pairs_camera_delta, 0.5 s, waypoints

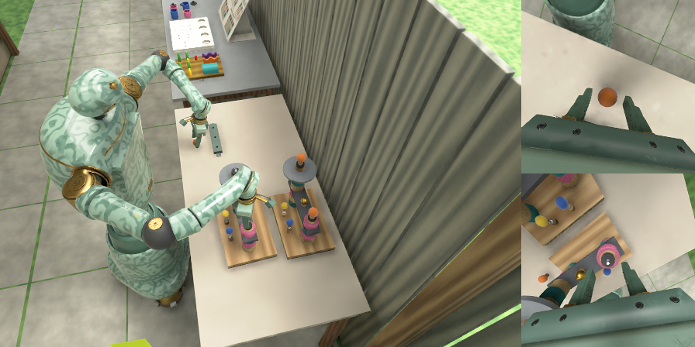R -46 153 1226, 0 63 78, -14 77 -62, 48. L -320 -167 1733, -25 67 70, -36 -73 58, 56. Base. Camera 1309, 0 -62 -79

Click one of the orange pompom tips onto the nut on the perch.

R: position x=+0 y=+0 z=+0 | L: position x=+0 y=+11 z=+13 rotation rx=+0.1 ry=+0.2 rz=-0.2 | base forward=+0 left=+0 turn_left=+0.0
